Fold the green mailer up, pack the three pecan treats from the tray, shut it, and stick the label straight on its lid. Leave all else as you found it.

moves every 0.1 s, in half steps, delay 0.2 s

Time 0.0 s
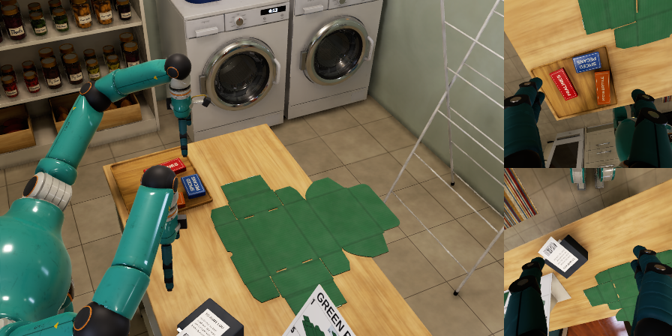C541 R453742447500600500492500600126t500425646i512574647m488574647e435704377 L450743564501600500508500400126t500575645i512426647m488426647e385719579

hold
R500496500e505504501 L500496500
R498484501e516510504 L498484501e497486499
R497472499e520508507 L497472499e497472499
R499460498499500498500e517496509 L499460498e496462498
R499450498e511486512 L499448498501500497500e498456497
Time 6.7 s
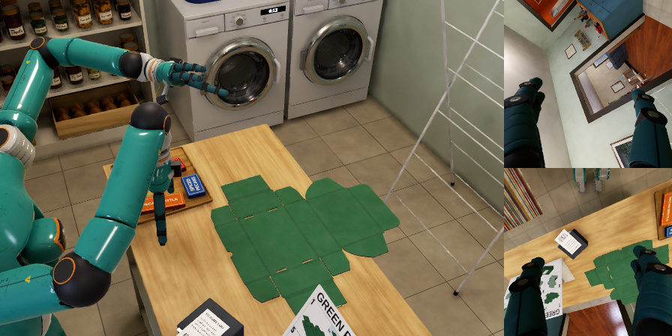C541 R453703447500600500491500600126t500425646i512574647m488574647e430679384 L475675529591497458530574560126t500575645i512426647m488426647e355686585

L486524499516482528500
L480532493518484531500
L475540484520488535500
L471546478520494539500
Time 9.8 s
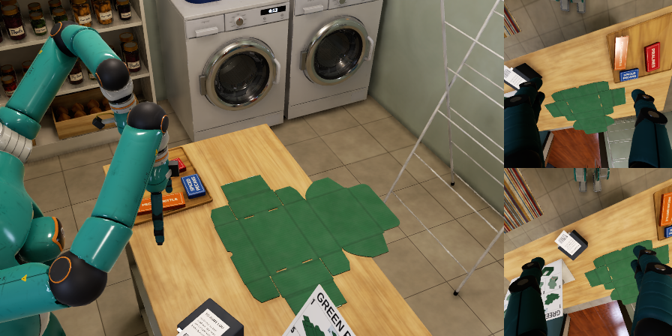C541 R451703447500600500493500600126t500425646i512574647m488574647e428679384 L430714508514599501493500600126t500575645i512426647m488426647e380666568

B488515487
B486518485
B484520483
L497500502 B482521482
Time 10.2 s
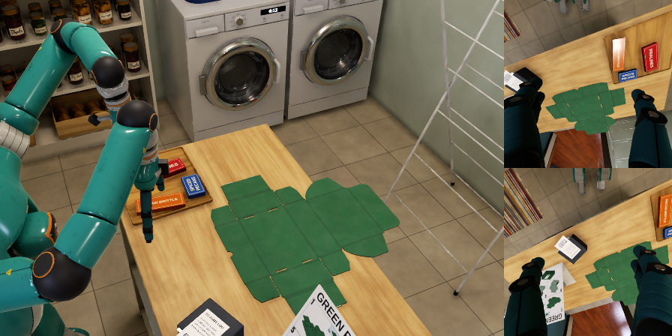C541 R446704449500600500496500600126t500425646i512574647m488574647e421679387 L427714510514599501496500600126t500575645i512426647m488426647e379666572

B481523480
B479526478
B478528477
B477529476
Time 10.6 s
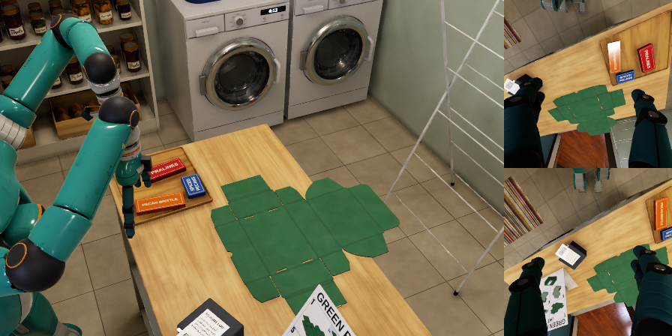C541 R437703452501600500502500600126t500425646i512574647m488574647e409679391 L421714514514599500502500600126t500575645i512426647m488426647e377666579

B475531474
B474532473
B473534472
B473535471
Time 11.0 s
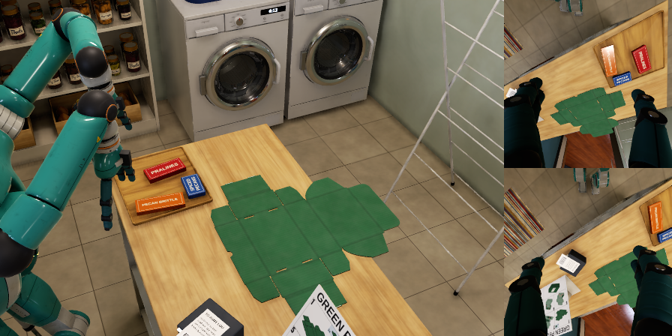C541 R425703458500600500510500600126t500425646i512574647m488574647e393679399 L414714521514599499510500600126t500575645i512426647m488426647e376666588

B471536469
B471537469
B470538469
L500500500501500502500 B469539467
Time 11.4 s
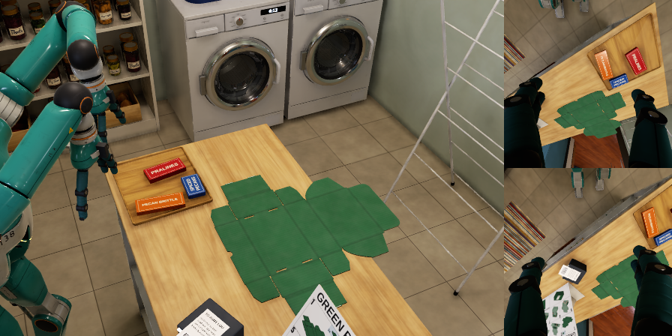C541 R412703465501600500519500598126t500425646i512574647m488574647e375679409 L407714529514599497519500598126t500575645i512426647m488426647e375666599

L501500502 B468540466
B468541466
B468541466
B468541466
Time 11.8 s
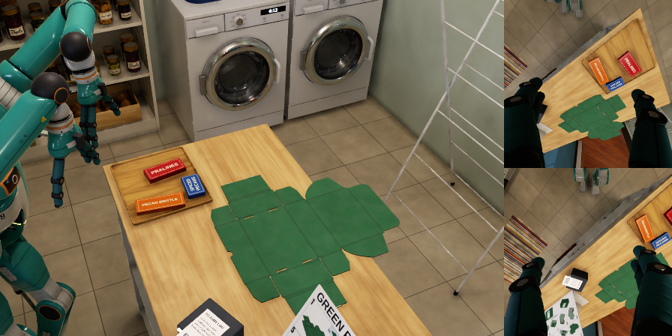C541 R399703474501600500529500596126t500425646i512574647m488574647e356679422 L400714538513599496529500596126t500575645i512426647m488426647e375666611

B468541466
B468541466
B468541466
B468540466
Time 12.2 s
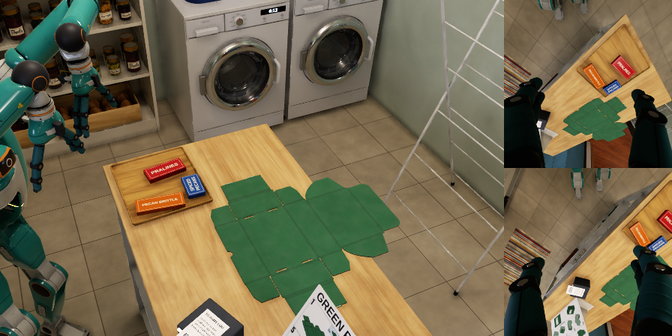C541 R386703486501600500538500592126t500425646i512574647m488574647e338679438 L394714549513599495539500592126t500575645i512426647m488426647e377666624

B469540466
B469539467
B469539467
B470538468
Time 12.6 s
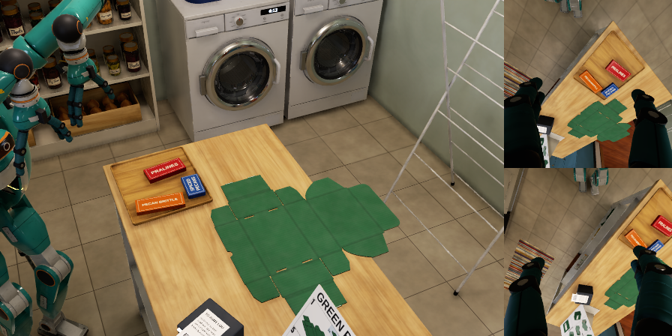C541 R374703498501600500548500588126t500425646i512574647m488574647e322679456 L389714560512599494548500588126t500575645i512426647m488426647e379666636

B471538469
B472535471
B472534471
B473533472
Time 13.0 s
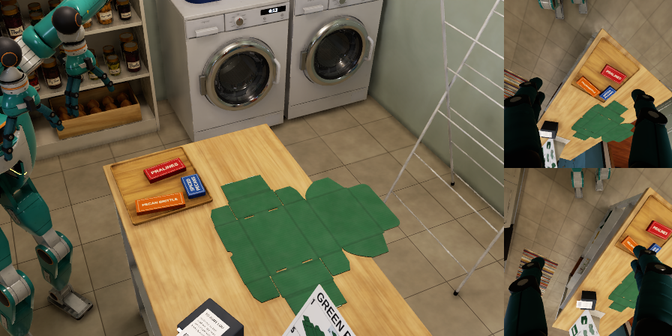C541 R365703511501600500556500583126t500425646i512574647m488574647e308679474 L385714571511599493556500583126t500575645i512426647m488426647e383666648

B475532473
B476531474
B477529476
B478527477
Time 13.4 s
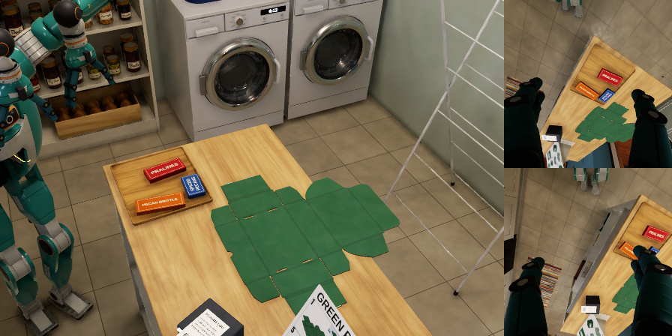C541 R357703522501600500563500578126t500425646i512574647m488574647e298679491 L383714581511599492563500578126t500575645i512426647m488426647e387666658

B480525479
B481523480
B483521482
B485519484
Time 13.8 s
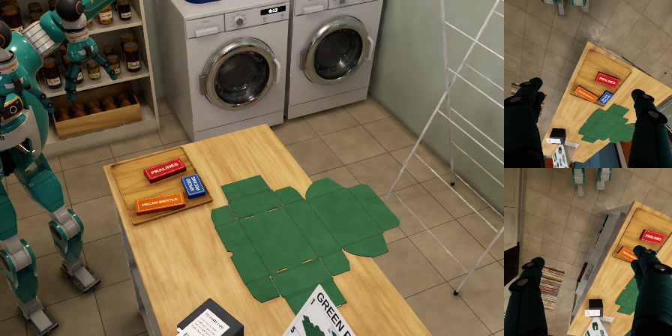C541 R351703533501600500569500573126t500425646i512574647m488574647e289679508 L381714590510599491569500573126t500575645i512426647m488426647e393666667

B486517486
B487515487
B489513489
B492511491
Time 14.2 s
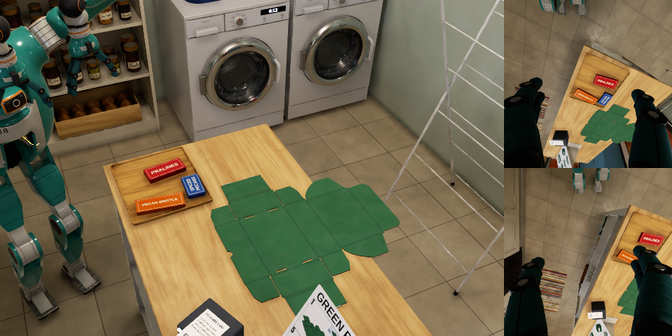C541 R349703539500600500572500570126t500425646i512574647m488574647e286679516 L381714594510599490572500570126t500575645i512426647m488426647e395666671

B494508493
B495505495
B497503497
hold
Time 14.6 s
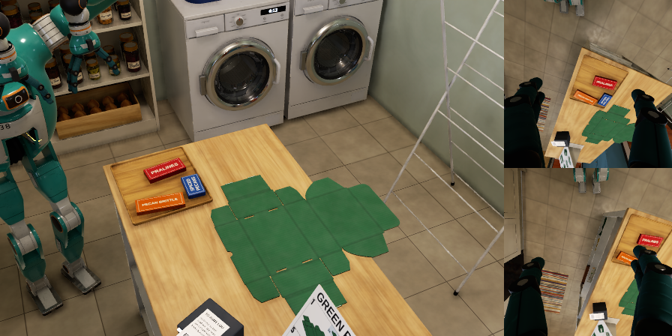C541 R347703543500600500573500568126t500425646i512574647m488574647e283679522 L381714597509599490574500568126t500575645i512426647m488426647e397666674

B500501500
B500502500
B499503499
B499505498
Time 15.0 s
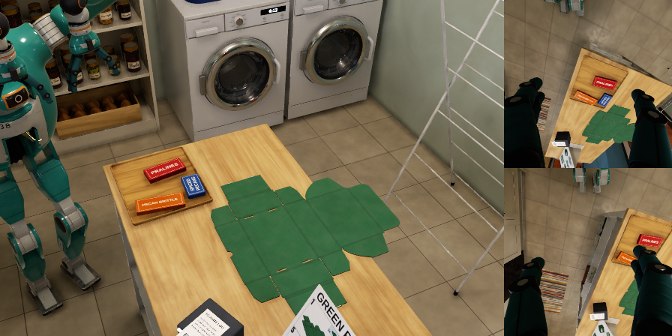C541 R347703543500600500574500568126t500425646i512574647m488574647e283679523 L381714598509599490574500568126t500575645i512426647m488426647e397666674

B499506497
B499507496
B498508496
B498510496
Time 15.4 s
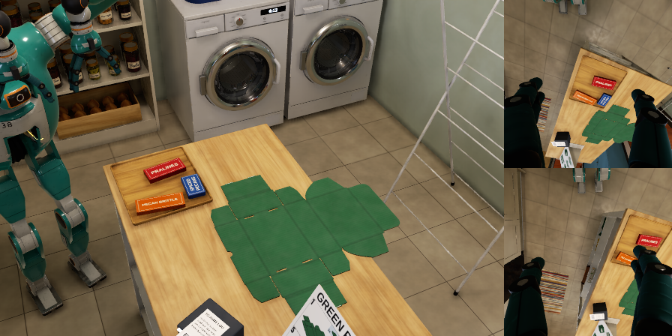C541 R348703545500600500574500567126t500425646i512574647m488574647e283679524 L382714599509599490574500567126t500575645i512426647m488426647e399666675

B498511495
B498512494
B498513494
B498514493
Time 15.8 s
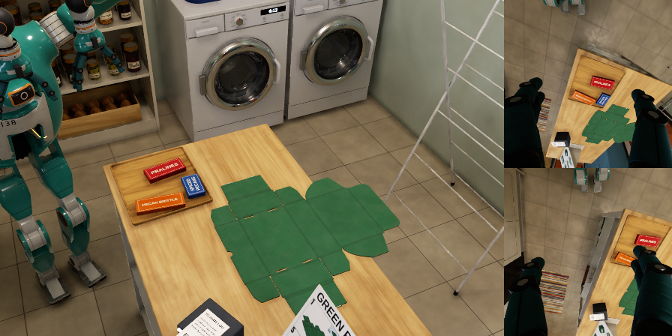C541 R349703547500600500575500566126t500425646i512574647m488574647e285679528 L384714601509599490575500566126t500575645i512426647m488426647e402666677

B498515493
B497516492
B497518492
B497519491
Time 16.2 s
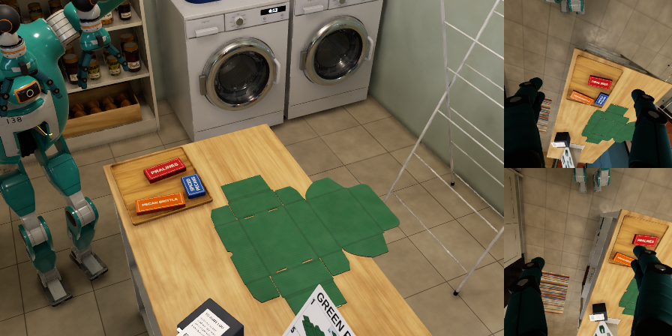C541 R351703551500600500576500565126t500425646i512574647m488574647e286679533 L388714604509599490577500564126t500575645i512426647m488426647e407666679

B497520491
B496521490
B496522489
B496523489
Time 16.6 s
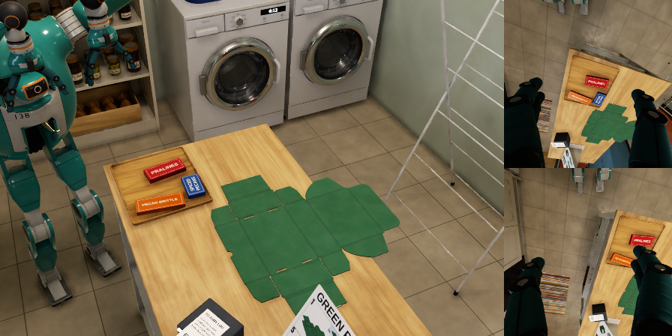C541 R355703556500600500578500562126t500425646i512574647m488574647e289679539 L392714608509599490578500562126t500575645i512426647m488426647e413666682

B496524489
B496525488
B496526488
B496527487
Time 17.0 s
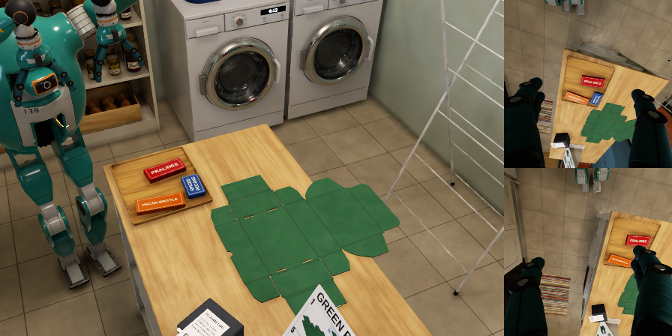C541 R358703562500600500580500560126t500425646i512574647m488574647e292679547 L398714612508599489580500560126t500575645i512426647m488426647e421666686

B496528487
B495530486
B495530486
B495530486
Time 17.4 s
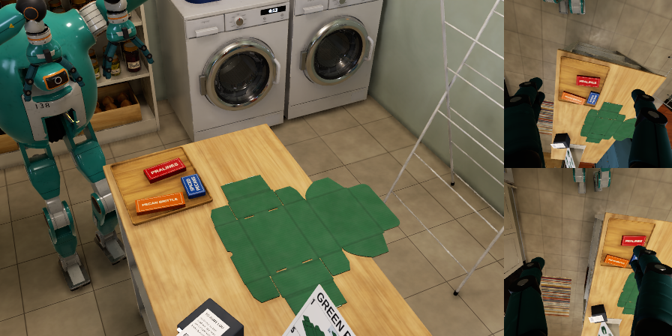C541 R363703568500600500583500556126t500425646i512574647m488574647e296679556 L404714617508599489583500556126t500575645i512426647m488426647e431666690

B495531485
B495533484
B495533484
B495534485
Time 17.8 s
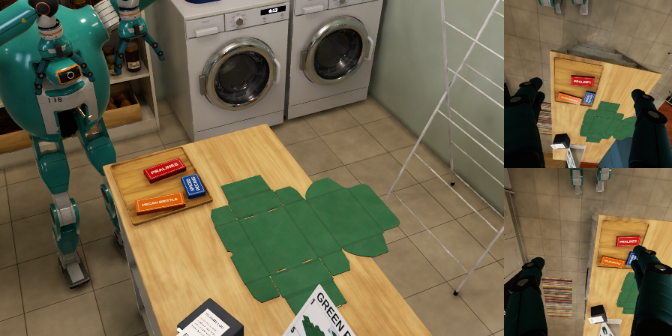C541 R369703575500600500585500553126t500425646i512574647m488574647e301679566 L412714622507599489585500552126t500575645i512426647m488426647e441666694

B494534484
B494535484
B494536483
B495537483
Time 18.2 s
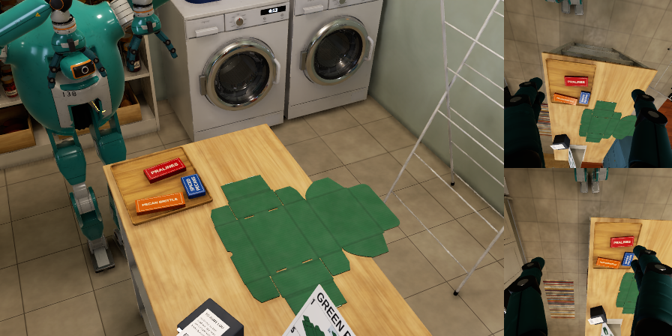C541 R376703583500600500588500548126t500425646i512574647m488574647e308679577 L421714628507599488588500548126t500575645i512426647m488426647e454666698

B495537483
B494537482
B494538482
B494538482
